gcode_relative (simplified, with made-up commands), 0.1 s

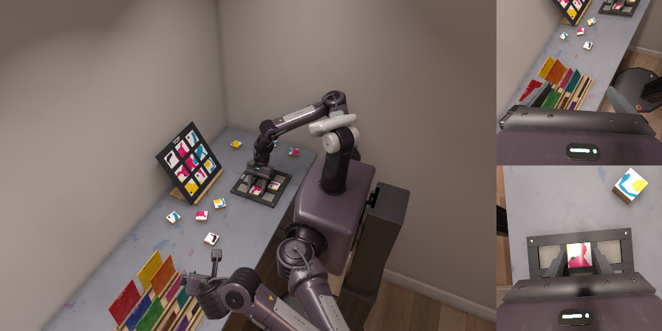R 414 -230 31, 0 41 -91, 100 0 0, 53. L 284 352 286, 49 -47 -73, -86 -40 -32, 110. Base. Camera -65 734 1180, 34 -65 -68, -89 -45 -3

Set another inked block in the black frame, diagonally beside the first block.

T1 G91 G1 X-0.4 Y0.3 Z2.1 A0.0 B0.0 C0.0 S60.0
